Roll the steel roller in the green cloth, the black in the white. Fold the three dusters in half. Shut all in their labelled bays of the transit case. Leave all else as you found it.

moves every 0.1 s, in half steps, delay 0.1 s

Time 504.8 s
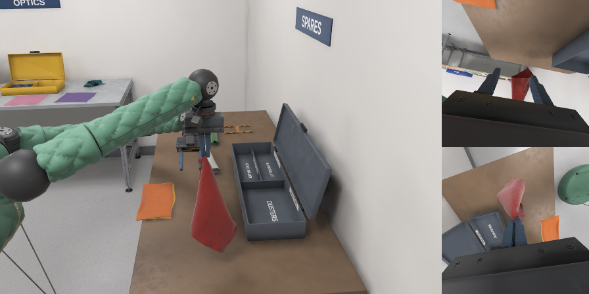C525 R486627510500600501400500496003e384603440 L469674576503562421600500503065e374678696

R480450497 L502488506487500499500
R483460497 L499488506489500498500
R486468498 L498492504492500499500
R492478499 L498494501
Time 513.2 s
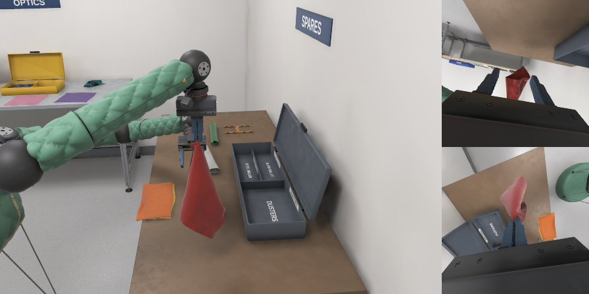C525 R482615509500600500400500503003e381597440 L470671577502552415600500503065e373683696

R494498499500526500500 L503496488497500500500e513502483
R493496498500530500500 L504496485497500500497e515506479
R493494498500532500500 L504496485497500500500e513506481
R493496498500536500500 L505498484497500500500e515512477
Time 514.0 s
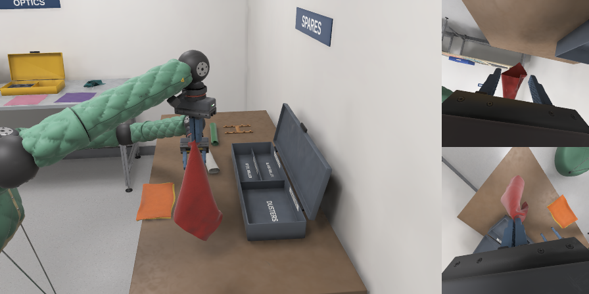C525 R481615509500600500411500545003e379594440 L472671571503549413600500503059e376684692

R493498498500536500500 L505496484497500500500
R493498498500536500500 L505496484497500500500
R493496500500536500500e509498518 L505496486497500500500
R493496500500536500500 L505496486497500500496
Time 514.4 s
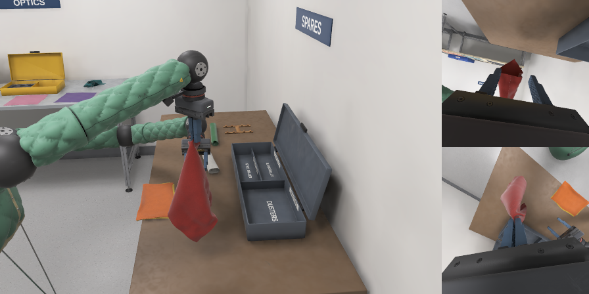C525 R480615509500600500425500566003e378593439 L474671568503547412600500503059e377685690

R493494500500536500500 L505496484496500498500
R494498499500536500500 L505496484496500498495
R494498499500536500500e510500517 L505498484496500501500
R494498499500536500500 L507496485
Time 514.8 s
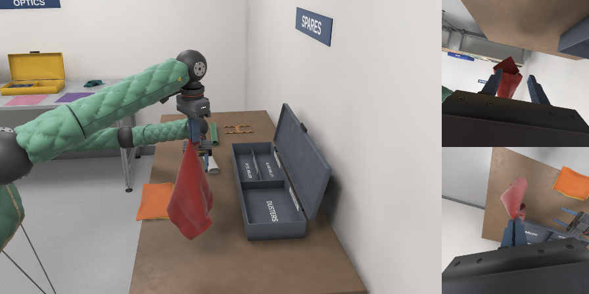C525 R479615509500600500445500584003e377591439 L476671565503545411600500503054e379686687

R493496500500536500500 L505496484497500500500
R492496499500536500500 L504494485496500498497
R493496498500536500500e507500517 L505496484
R494496499500536500500 L507494485497500500500
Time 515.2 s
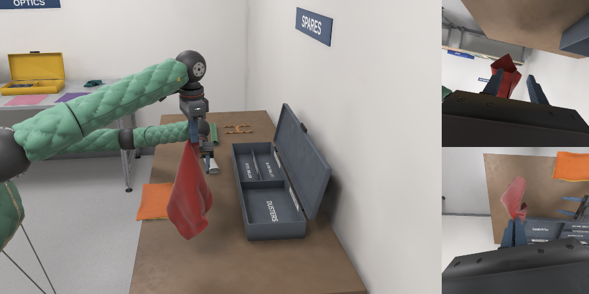C525 R478615509500600500469500595003e376590439 L477670562503542410600500503051e380687685

R493496500500536500500 L507494485497500500500
R493498500500536500500 L505496486496500501500
R494496499500534500500 L505496486
R496496501500534500500e508498521 L505494486497500500497
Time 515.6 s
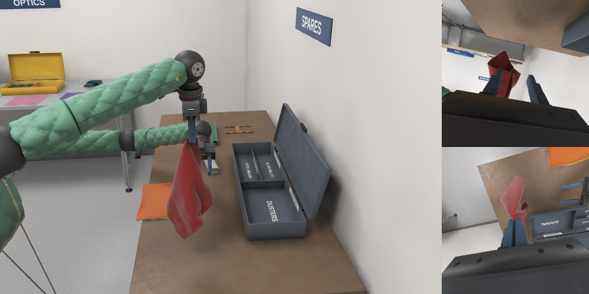C525 R477615509500600500495500600003e374588439 L479670559503540409600500503051e382688682

R494496502502530499500 L503494488497498500500
R494496502499526498500 L503496490497498500500
R494498499500522500500 L501496492497500500500
R496498501500518500500 L502496493e508500484
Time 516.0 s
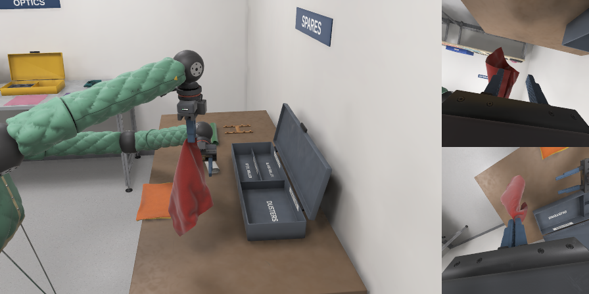C525 R477615509500600500517500599003e373586439 L480670556503539408600500504048e383689680

R497498500500516500500 L502498493e508502484
R496496501500512500500 L501494494499500498500e508504484
R496496501500508500500
R496496501500504500500
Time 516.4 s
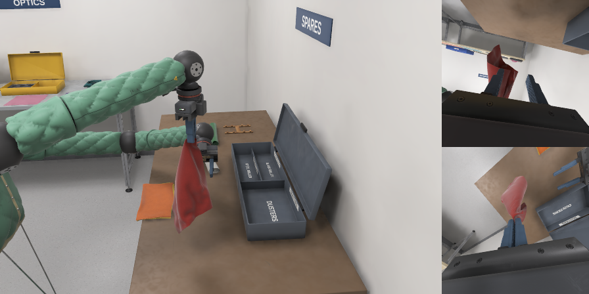C525 R477615509500600500528500596003e372585439 L481670555503538407600500503048e384688678

hold
L497498500
R497496500
hold
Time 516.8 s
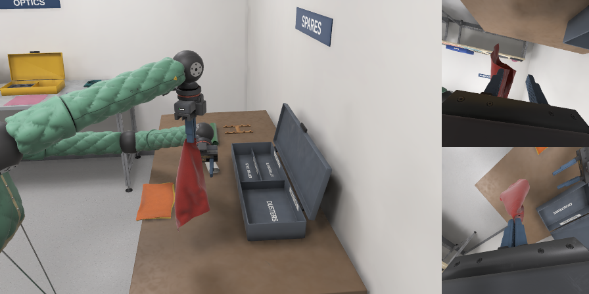C525 R477615509500600500530500595003e372585439 L481670555503537407600500503048e384688678

hold
hold
hold
R497496502
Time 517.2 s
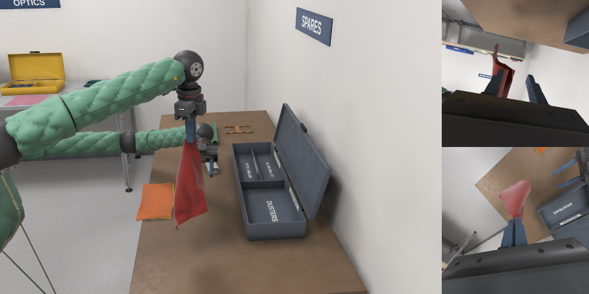C525 R477615509500600500530500595003e372585439 L481670554503537407600500503048e384688678

hold
hold
hold
hold
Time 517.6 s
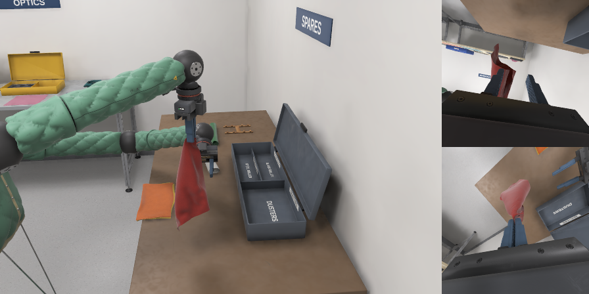C525 R477615509500600500530500595003e372585439 L481670554503537407600500503048e384688678

hold
hold
hold
hold
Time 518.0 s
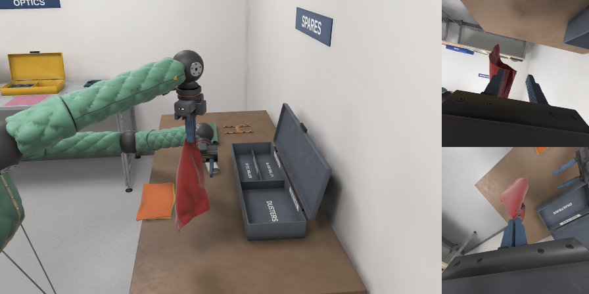C525 R477615509500600500530500595003e372585439 L481670554503537407600500503048e384688678

hold
hold
hold
hold
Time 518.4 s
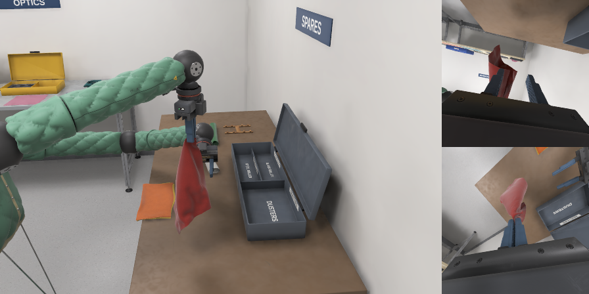C525 R477615509500600500530500595003e372585439 L481670554503537407600500503048e384688678

hold
hold
L498494491498498501488
L500490480497498500500
L500486460494496499500
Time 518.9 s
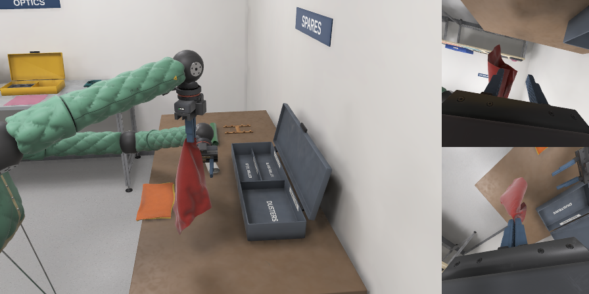C525 R477615509500600500530500595003e372585439 L481669553504537407600500504048e384688678

L501484447494496499500
L501482437494494499500
L501480434493494500500e520502456
L500480433492494499500
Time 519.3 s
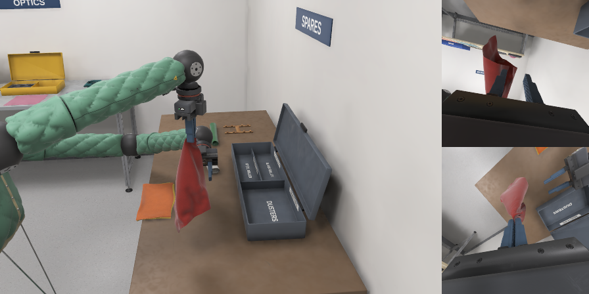C525 R477615509500600500530500595003e372585439 L482667542507533406600500507036e387689672

L503482433492494499500
L503490433494494499500
L504496435496496501500e521502447
L502502439497496500500
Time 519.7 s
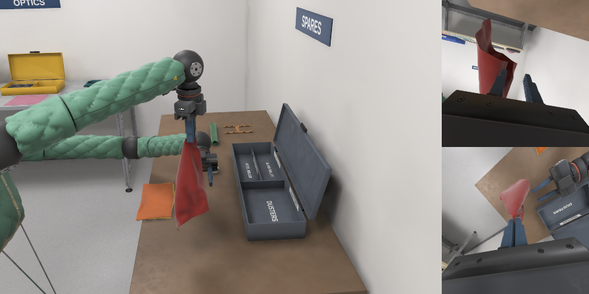C525 R477615509500600500530500595003e372585439 L483664528510529405599500511036e391689664

L503506443
L503508450
L503508460
L502506469
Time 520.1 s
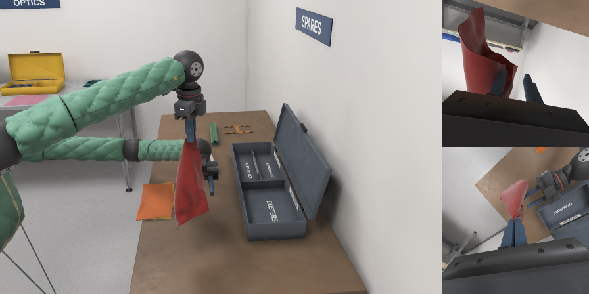C525 R477615509500600500530500595003e372585439 L484666516512528405599500512036e394689656

L501504477
L499500486
L498500491
hold
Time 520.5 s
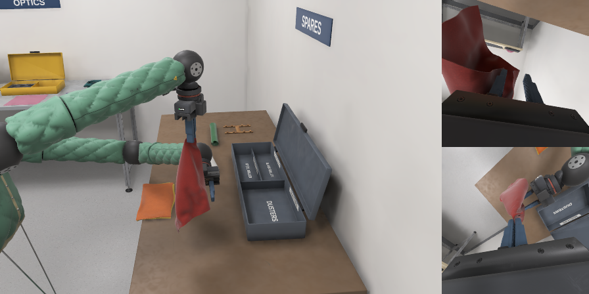C525 R477615509500600500530500595003e372585439 L485668511512528405599500512036e395689651

hold
hold
hold
hold
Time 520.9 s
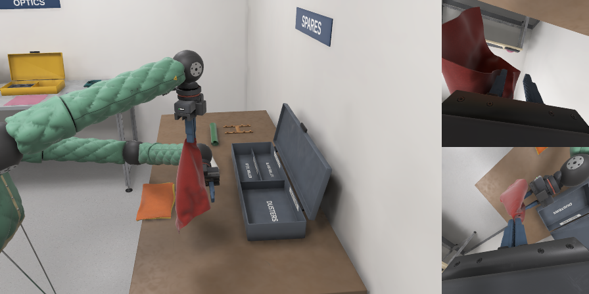C525 R477615509500600500530500595003e372585439 L485668511512528405599500512036e395689651

L498494504
L496494505
hold
hold
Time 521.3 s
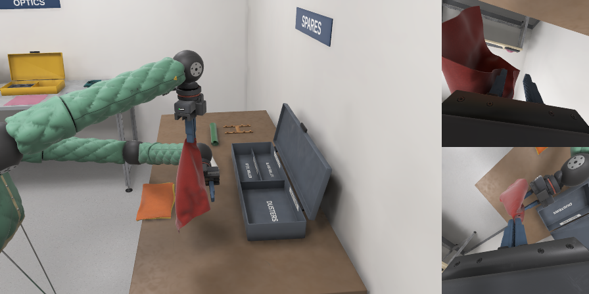C525 R477615509500600500530500595003e372585439 L485668511512528405599500512036e395689651

hold
hold
hold
hold
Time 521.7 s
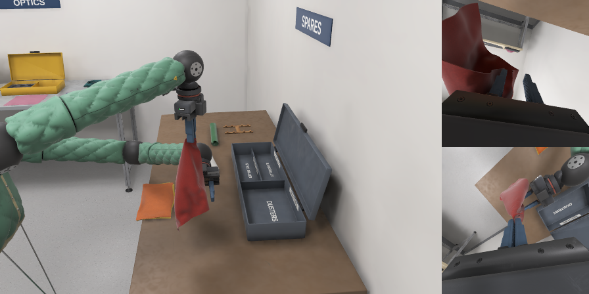C525 R477615509500600500530500595003e372585439 L485668511512528405599500512036e395689651

hold
hold
hold
hold
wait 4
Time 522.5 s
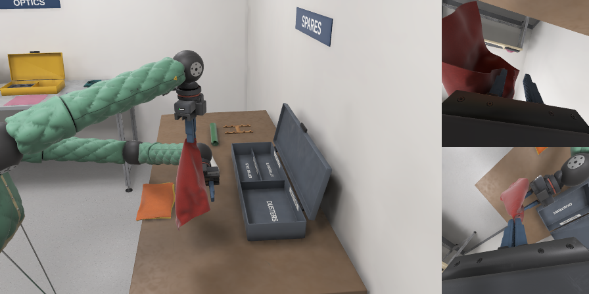C525 R477615509500600500530500595003e372585439 L485668511512528405599500512036e395689651

hold
hold
hold
hold
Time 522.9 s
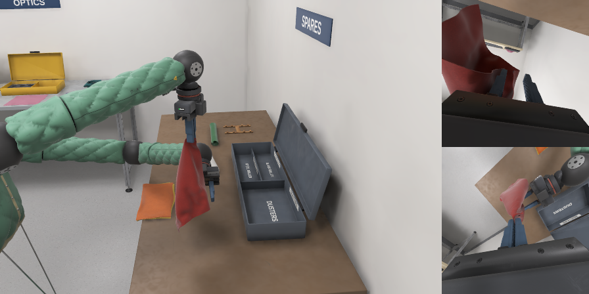C525 R477615509500600500530500595003e372585439 L485668511512528405599500512036e395689651

hold
hold
hold
hold
